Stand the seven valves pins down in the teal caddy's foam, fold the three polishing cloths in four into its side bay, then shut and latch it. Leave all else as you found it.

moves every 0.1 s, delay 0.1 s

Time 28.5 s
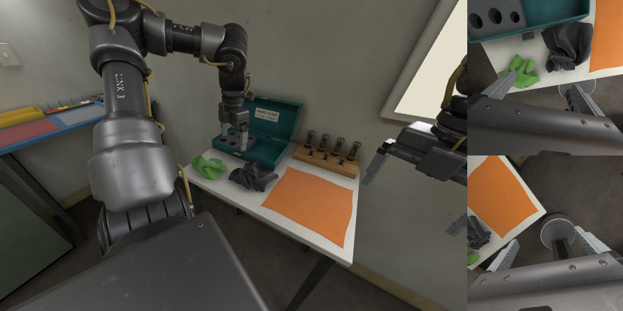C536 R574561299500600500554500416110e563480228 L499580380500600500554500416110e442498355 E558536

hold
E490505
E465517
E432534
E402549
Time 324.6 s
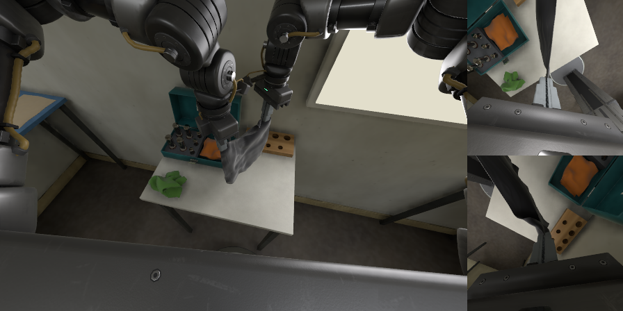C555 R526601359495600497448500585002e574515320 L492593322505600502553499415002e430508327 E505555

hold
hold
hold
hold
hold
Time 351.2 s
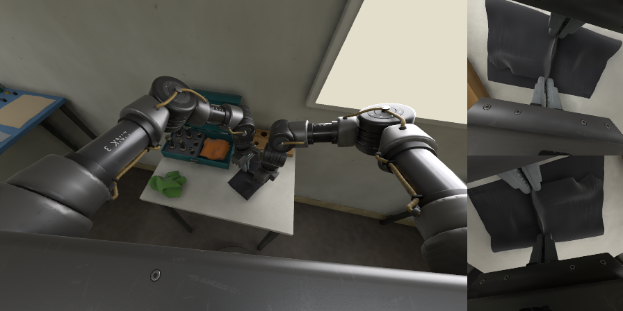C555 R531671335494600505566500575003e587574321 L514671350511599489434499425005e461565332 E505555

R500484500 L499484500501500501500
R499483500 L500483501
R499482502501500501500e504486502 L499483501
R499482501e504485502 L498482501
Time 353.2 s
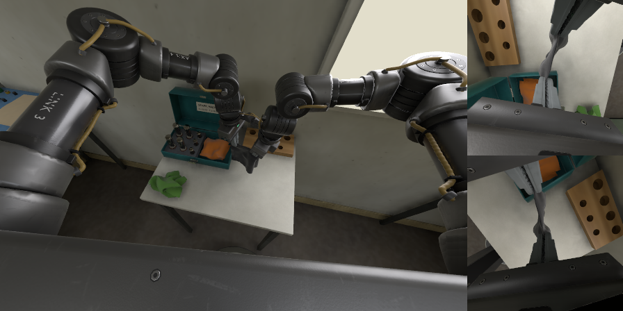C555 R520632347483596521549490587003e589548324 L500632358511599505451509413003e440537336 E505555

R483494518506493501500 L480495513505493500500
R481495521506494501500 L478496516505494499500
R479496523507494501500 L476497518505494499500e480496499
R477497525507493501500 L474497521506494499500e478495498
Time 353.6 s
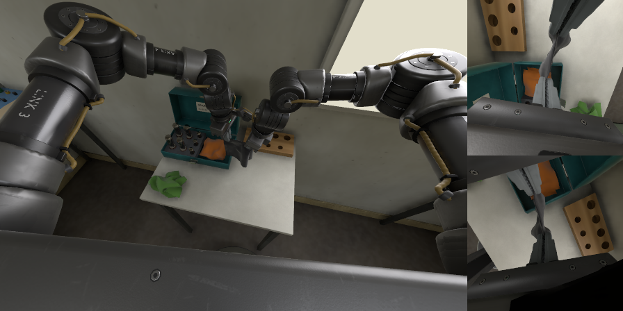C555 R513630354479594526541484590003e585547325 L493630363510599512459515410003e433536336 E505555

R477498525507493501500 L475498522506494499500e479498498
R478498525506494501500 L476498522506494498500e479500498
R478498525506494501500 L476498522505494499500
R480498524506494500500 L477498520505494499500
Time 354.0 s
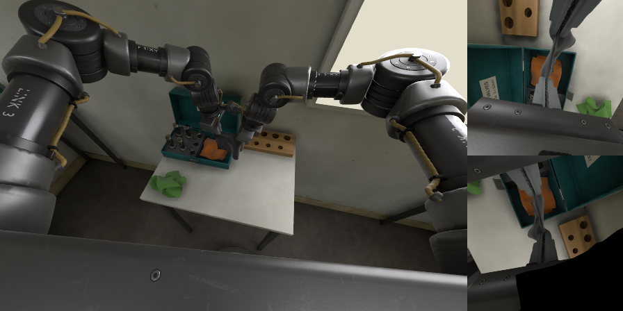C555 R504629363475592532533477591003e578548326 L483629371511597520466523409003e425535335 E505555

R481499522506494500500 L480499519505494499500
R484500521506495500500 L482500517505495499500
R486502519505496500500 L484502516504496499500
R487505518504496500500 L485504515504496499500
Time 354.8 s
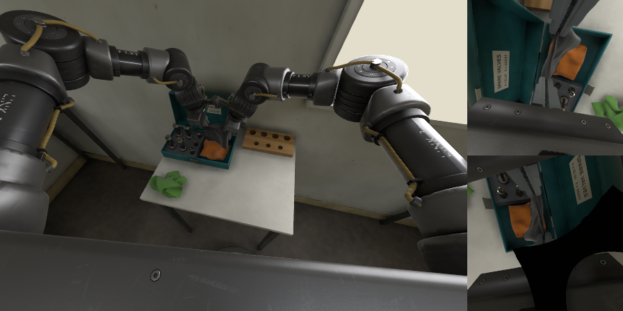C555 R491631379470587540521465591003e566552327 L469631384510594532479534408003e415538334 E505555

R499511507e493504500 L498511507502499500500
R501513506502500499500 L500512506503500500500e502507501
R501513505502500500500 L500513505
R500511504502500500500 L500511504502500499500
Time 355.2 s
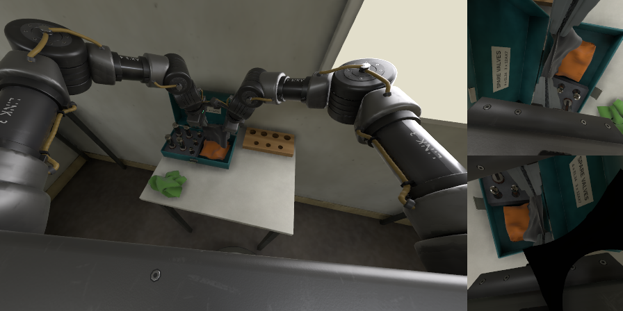C555 R490634382471586542519463591003e562553327 L468635387511593535480537409003e414541334 E505555

R500510502 L500510503
R500506501 L500506502
hold
hold
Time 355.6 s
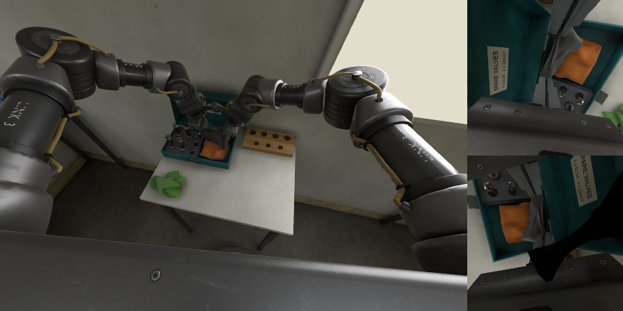C555 R490639383471585543520461590003e562557327 L468639388511592537481538410003e415544334 E505555

hold
hold
hold
hold
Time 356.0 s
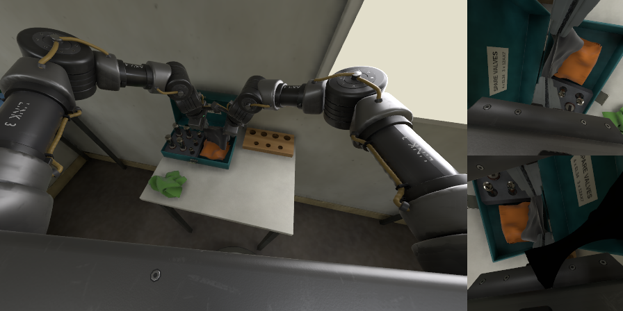C555 R490639384471585543520461590003e562557327 L468639388511592537481538410003e415544335 E505555

hold
hold
hold
hold
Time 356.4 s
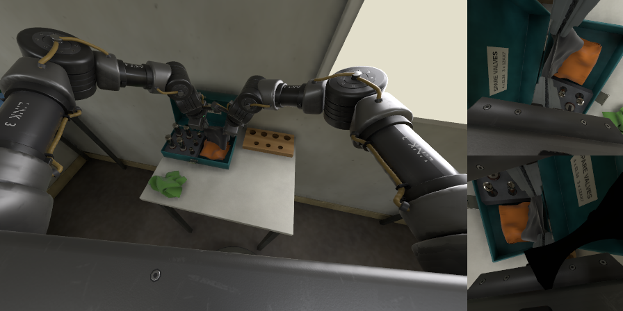C555 R490639384471585543520461590003e562557327 L468639388511592537481538410003e415544334 E505555

R501500505502499499500 L500500505502498499500
R503501512504498498500 L501501510504497498500
R504502518506496497500 L502502515506496497500
R504502521507496496500 L503503517507496497500
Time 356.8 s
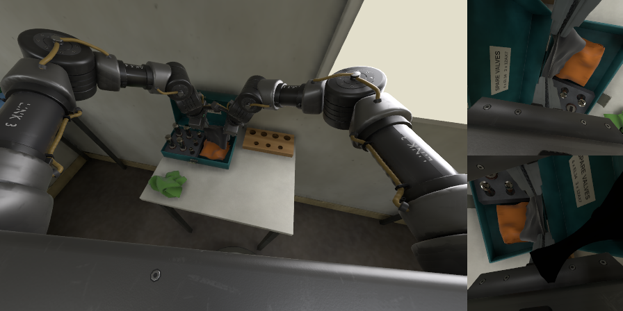C555 R491639386471585545518459589003e561557327 L468639390512591539483541410003e415545335 E505555

R504502521507496496500 L503502518507496496500
R504502519507496496500 L503502516507496496500
R503503516506496497500 L502503513505496497500
R502504511504497498500 L502504509504497498500
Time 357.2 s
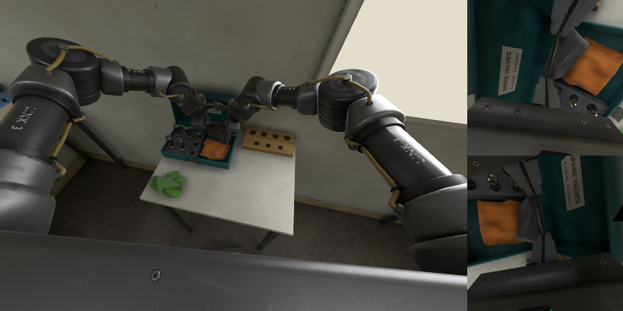C555 R492640394473582551511450586003e558558326 L469640397514587548490549413003e415548335 E505555

R502506506 L501505505
R501507501 L500507501
R500508499 L500508499
R499508498 L500509498
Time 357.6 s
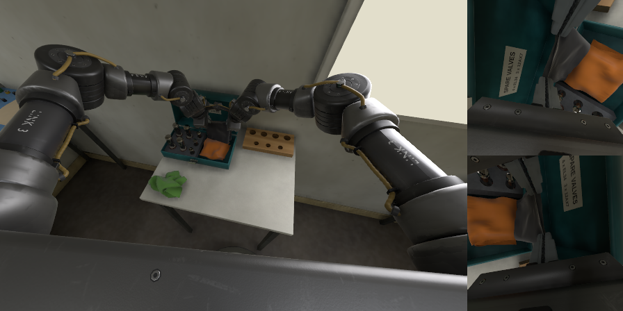C555 R493642397473581552508447585003e557560326 L470642399514585551493552415003e415551335 E505555

R499509498 L499509498
R500508497 L499508498
R499507495 L499507496
R499506493498501500500 L499506493498501501500
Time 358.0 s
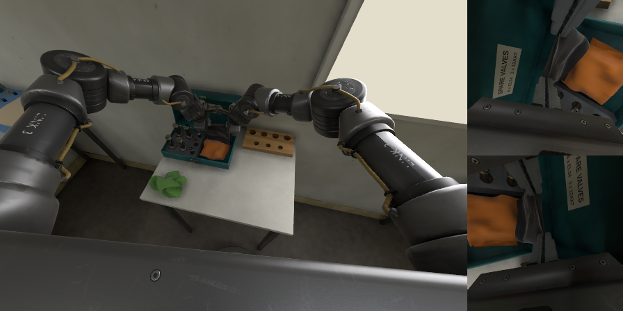C555 R492646396473581553508447585003e557563326 L470646399514585551493552415003e415554335 E505555

R498505489497501501500 L498506489497501501500e500498500
R497505486495502502500 L497505487495501502500
R497505483495502502500 L496504485495501502500
R497505483494502502500 L496505485494502503500
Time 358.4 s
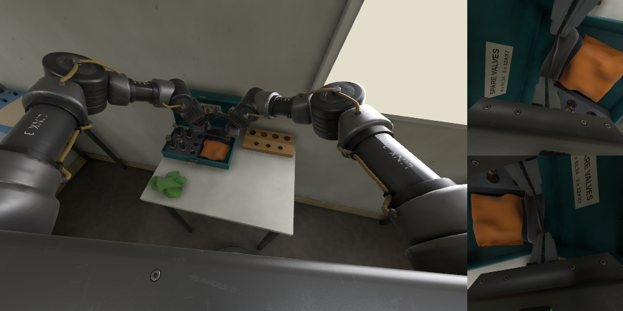C555 R492649392472582550510451586003e557564325 L469649395514587548491549413003e415554335 E505555

R497503486495501502500 L497503488495502502500
R498502489496501501500 L498503490496501501500
R499502493498500501500 L499502494498500501500
hold
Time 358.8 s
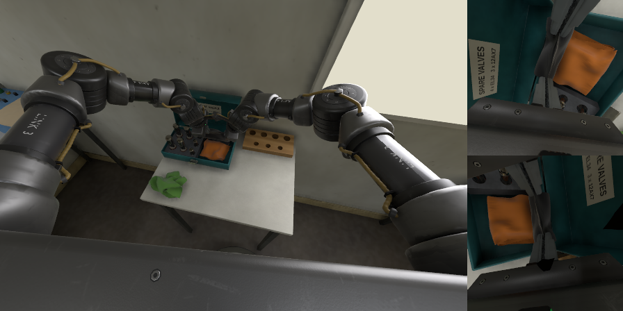C555 R490650387471585545513457589003e558565325 L468651390512590541488543410003e415554335 E505555

hold
hold
hold
hold
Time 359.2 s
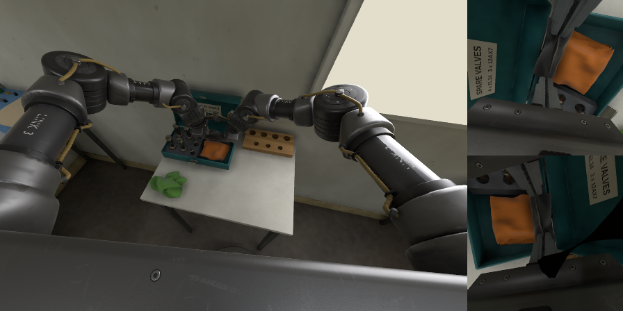C555 R490651386471585544513458590003e559565325 L468651389512591541488542410003e415554335 E505555

R499502496498501500500 L498502496498501500500
R499504491497502501500 L498505492496502501500
R497507486495502502500 L497507488495502502500
R497509484494502502500e501503500 L497509486495502503500
R497510483494502502500e501503500 L497510485494502503500
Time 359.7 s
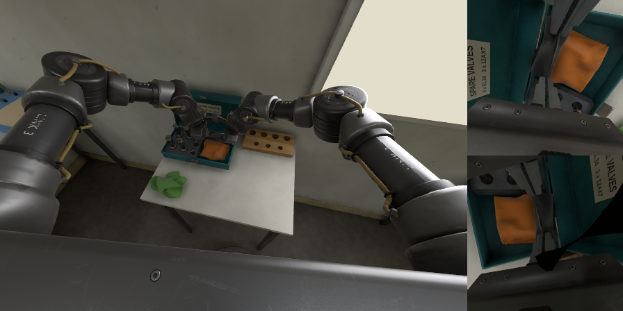C555 R490652383471586542515461591003e559566325 L467653387511592537485538409003e415554335 E505555

R496510482494502502500 L497510485493502502500
R497509484494502502500 L496509486494502502500e504500501
R497510484494502502500 L496510486494502502500
R497510486495501502500 L497510487495501502500
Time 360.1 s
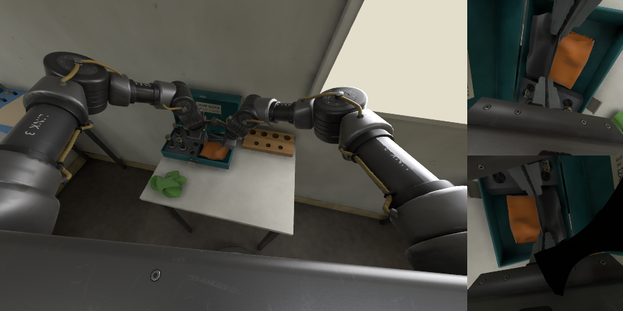C555 R488655377469588536519469593003e559567325 L466655381509595529482530406003e416554335 E505555

R498510488496500501500 L498510488496500501500
R498509489496500501500 L498510490497500501500
R498510489496500501500 L497510490497500501500
R497510489497500501500 L497510490496500501500
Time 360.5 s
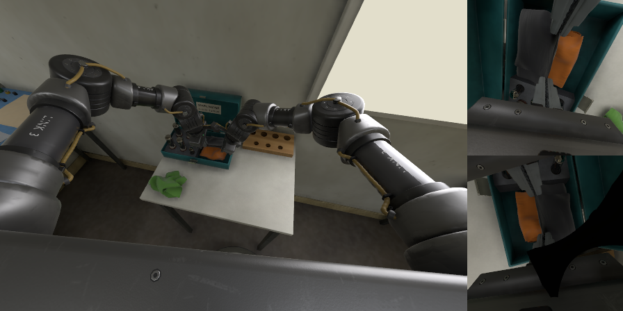C555 R487659372468590531520475595003e559570325 L465659377508597523480525405003e416556335 E505555

R498510491497500501500 L498510490
R498509491497500501500 L498509491497500501500
R499508492497500500500 L498509491497500501500
R499508492497500500500 L498508492497500501500
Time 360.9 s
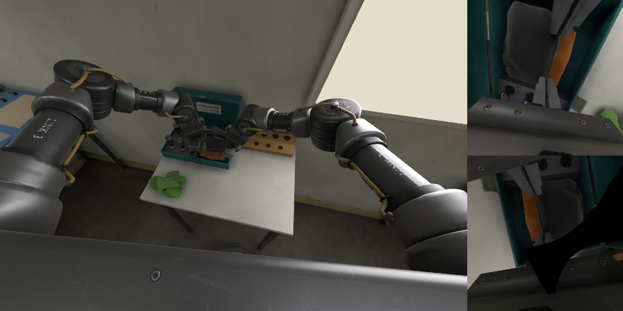C555 R487663368467591527521479596003e559573324 L464663373507598519480521404003e416558335 E505555

R499507493497500501500 L498508493497500500500
R499507493497500501500 L498507494497500500500
R499507494497500501500 L499507494497500501500
R499506494 L499506495497500501500
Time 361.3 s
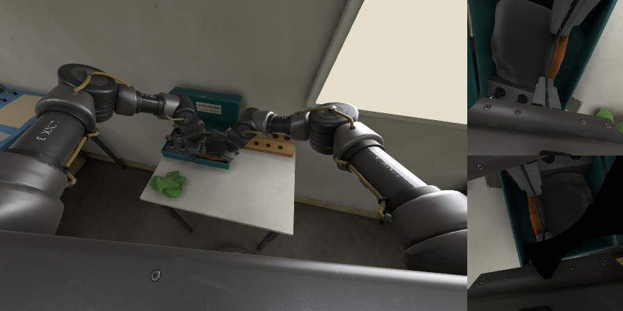C555 R486666365466591523521483596003e559575323 L464667370507599515480516403003e416560335 E505555

R500505496498500500500 L499505496
R500502498
R500501499
hold
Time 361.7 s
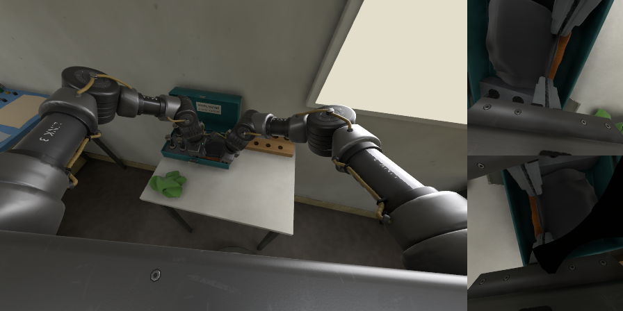C555 R486668364466592521521486597003e558577323 L463668369506599513480514403003e417562335 E505555

L500501499
hold
hold
R500500500499500500510 L500500500499500501510
hold
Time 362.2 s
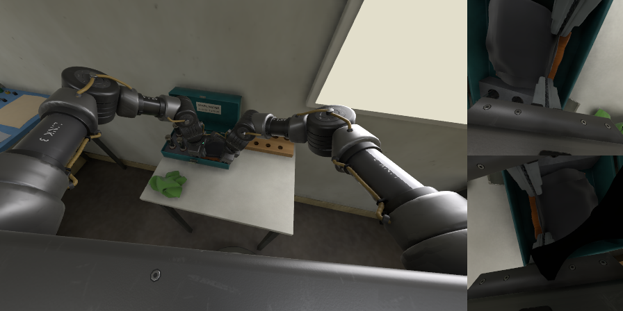C555 R486668364466592521521486597003e558577323 L463668368506599513480514403003e417562335 E505555

R500500499499500501500 L499500499
R500499499499500501500 L500500499498500500500
R500498499498500501500 L500498499
R499496499497500500500 L501496499497500500500
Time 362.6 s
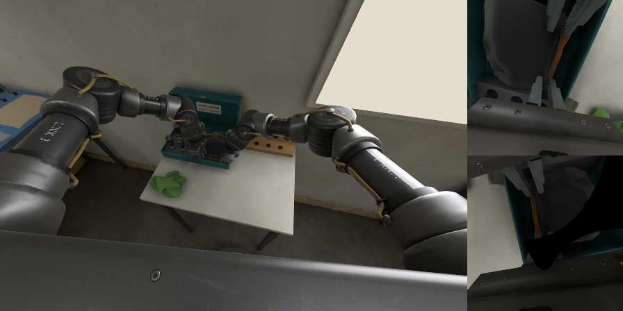C555 R486668363465592520521487597013e559577323 L463668368506599511480512403013e418562335 E505555

R499494498497500500500 L499493498497500501500
R499491498497500501500 L500491498497500501500
R500489498497500501500 L499489498497500501500
R501488498496500501500 L500489498496500501500
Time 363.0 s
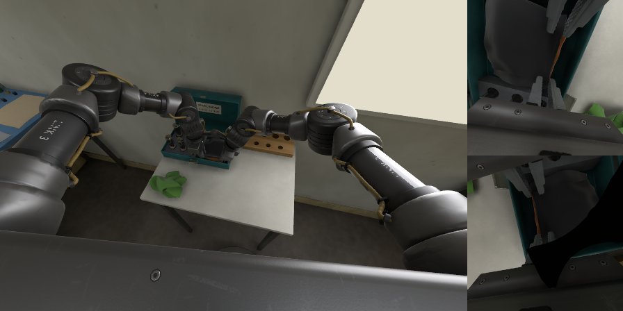C555 R486665363465592516521491597013e558576323 L463666367505600507479508402013e419560335 E505555

R500488498496500501500 L500488498496500501500
R499488499497500500503 L500488499497500501503e504488501
R499487499499500500500 L500487500499500500500
R499486499501500500500e503488503 L500486499501500500504
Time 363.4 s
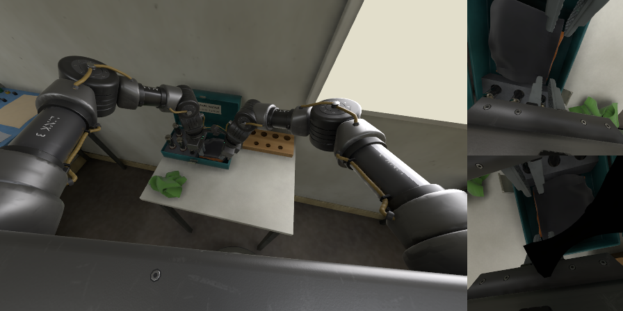C555 R485661362464593512521496598016e559573324 L463661367504600503479503402013e419557335 E505555

R501486500502500500500 L500485500
R500484500 L500484500502500500500
R500484500502500499500 L500484500502500499500
R500484500502500499504 L500484500502500499503
